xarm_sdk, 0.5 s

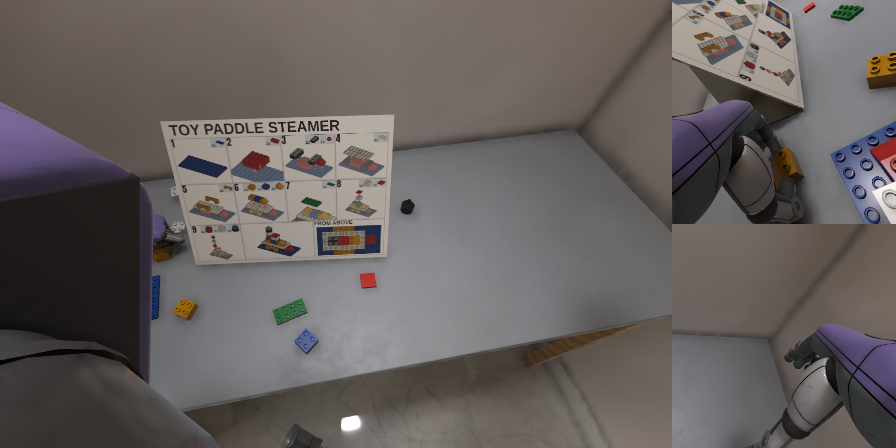R 494 -192 599, 0 0 -100, 100 0 0, 96, tips 15 -12 123, 21 106 124, 4 106 125, -13 107 122. L 233 543 4, 0 1 -100, -78 62 1, 15, tips 17 -25 106, 18 -67 108, 6 -43 71, -10 -40 63. Base. Head 30 55. Camera 127 36 614, 50 29 -82, 50 -87 0
right.set_servo_cartesian([494.0, -191.7, 599.1, 179.9, -0.1, 90.1])
right.set_gripper_position(850)
right.move_thumb(14.9, -12.1, 123.1)
right.move_index(21.1, 105.7, 124.2)
right.move_middle(4.0, 106.3, 125.3)
right.move_ring(-12.5, 106.7, 121.6)
left.set_servo_cartesian([233.3, 543.4, 4.0, 179.7, 0.5, -128.7])
left.set_gripper_position(136)
left.move_thumb(17.4, -24.8, 106.4)
left.move_index(17.6, -67.1, 107.6)
left.move_middle(6.4, -43.3, 71.5)
left.move_ring(-9.9, -40.4, 62.9)
base.move(0.0, 0.0, 0.0)
head.move(30.0, 55.0)

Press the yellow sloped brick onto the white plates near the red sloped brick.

left.set_servo_cartesian([231.0, 543.2, 21.7, 179.7, 0.5, -131.7])
left.set_gripper_position(6)
left.move_thumb(18.1, -35.7, 103.1)
left.move_index(19.3, -55.1, 102.6)
left.move_middle(6.4, -43.4, 65.6)
left.move_ring(-9.9, -41.4, 57.3)
base.move(-0.3, 0.1, 0.0)
